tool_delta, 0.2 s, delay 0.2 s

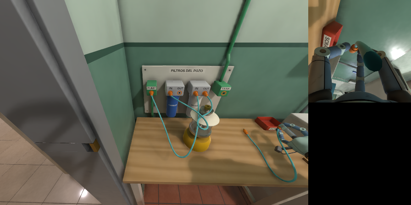R 680 409 374, 16 -3 99, -1 -100 -3, 16, tips 0 -33 146, 4 1 144, -8 8 147. Base. Camera 523, 0 57 82, 100 0 0

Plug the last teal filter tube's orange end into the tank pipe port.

R510471502521511472499t500500500i500501500m501499499 B500500500
